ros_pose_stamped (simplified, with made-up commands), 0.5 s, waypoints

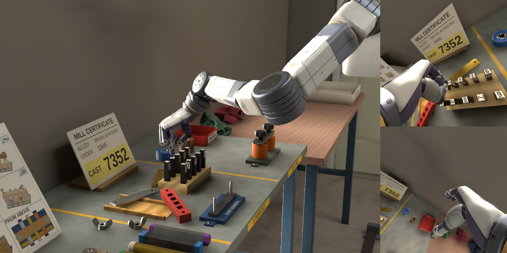R 625 8 1422, 0 0 -100, 100 0 0, 96, tips 15 -12 123, 21 106 124, 4 106 125, -13 107 122, -28 104 102. L 560 301 961, 0 0 -100, -97 -25 0, 0, tips 24 -46 82, 17 -53 126, 6 -44 76, -10 -40 68, -22 -38 63. Camera -110 1696 1460, 39 -88 -27, -91 -40 0
right_pose: {position: {x: 0.6249, y: 0.0081, z: 1.4217}, orientation: {x: 0.707, y: 0.707, z: 0.000, w: 0.000}}
right_gripper: {position: 0.0960}
right_thumb: {thumb_x: 0.0149, thumb_y: -0.0120, thumb_z: 0.1231}
right_index: {index_x: 0.0211, index_y: 0.1056, index_z: 0.1242}
right_middle: {middle_x: 0.0039, middle_y: 0.1063, middle_z: 0.1253}
right_ring: {ring_x: -0.0126, ring_y: 0.1067, ring_z: 0.1216}
right_little: {little_x: -0.0281, little_y: 0.1044, little_z: 0.1022}
left_pose: {position: {x: 0.5596, y: 0.3007, z: 0.9607}, orientation: {x: -0.792, y: 0.611, z: 0.001, w: 0.000}}
left_gripper: {position: 0.0000}
left_thumb: {thumb_x: 0.0237, thumb_y: -0.0465, thumb_z: 0.0822}
left_index: {index_x: 0.0166, index_y: -0.0526, index_z: 0.1259}
left_middle: {middle_x: 0.0060, middle_y: -0.0436, middle_z: 0.0757}
left_ring: {ring_x: -0.0104, ring_y: -0.0403, ring_z: 0.0681}
left_little: {little_x: -0.0223, little_y: -0.0385, little_z: 0.0626}

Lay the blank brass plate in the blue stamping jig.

right_pose: {position: {x: 0.6250, y: 0.0082, z: 1.4217}, orientation: {x: 0.707, y: 0.707, z: 0.000, w: 0.000}}
left_pose: {position: {x: 0.5797, y: 0.2790, z: 0.9638}, orientation: {x: -0.796, y: 0.606, z: 0.001, w: 0.000}}
left_thumb: {thumb_x: 0.0211, thumb_y: -0.0439, thumb_z: 0.0803}
left_index: {index_x: 0.0174, index_y: -0.0480, index_z: 0.1250}
left_middle: {middle_x: 0.0060, middle_y: -0.0438, middle_z: 0.0741}
left_ring: {ring_x: -0.0103, ring_y: -0.0399, ring_z: 0.0657}
left_little: {little_x: -0.0217, little_y: -0.0386, little_z: 0.0597}
